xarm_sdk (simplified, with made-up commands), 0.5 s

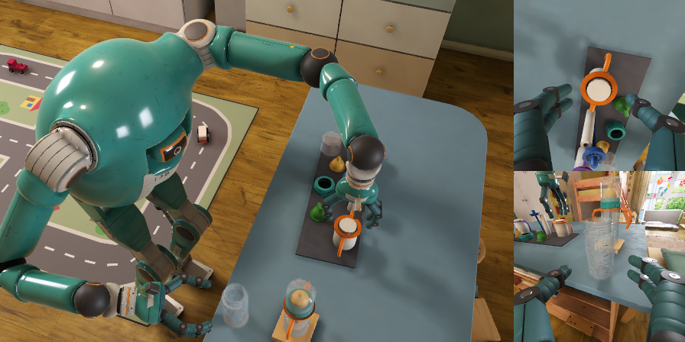R 443 -268 867, 80 57 -22, 58 -81 0, 82, tips 0 -49 145, 12 49 146, -12 49 146. L 617 78 909, 0 1 -100, -91 -41 -1, 78, tips 0 48 145, 12 -47 146, -12 -47 146. Base. Camera 784 -602 1893, -34 54 -77, 84 54 0
right.set_servo_cartesian([443.1, -268.4, 866.8, 178.8, -77.4, 36.6])
right.set_gripper_position(550)
right.move_thumb(0.0, -49.5, 145.4)
right.move_index(11.5, 49.2, 146.4)
right.move_middle(-11.5, 49.2, 146.4)
left.set_servo_cartesian([617.1, 78.4, 908.7, -179.6, 0.4, -65.5])
left.set_gripper_position(523)
left.move_thumb(0.0, 47.7, 145.3)
left.move_index(11.5, -47.0, 146.5)
left.move_middle(-11.5, -47.0, 146.5)
base.move(0.0, 0.0, 0.0)

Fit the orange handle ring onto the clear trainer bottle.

right.set_servo_cartesian([476.1, -242.6, 842.4, 179.4, -77.5, 23.2])
right.set_gripper_position(479)
right.move_thumb(0.0, -46.6, 145.9)
right.move_index(11.5, 44.1, 146.4)
right.move_middle(-11.5, 44.1, 146.4)
left.set_servo_cartesian([616.6, 78.1, 876.6, -179.6, 0.4, -65.5])
left.set_gripper_position(517)
left.move_thumb(0.0, 47.0, 145.3)
left.move_index(11.5, -46.3, 146.5)
left.move_middle(-11.5, -46.3, 146.5)
base.move(0.0, 0.1, 0.0)
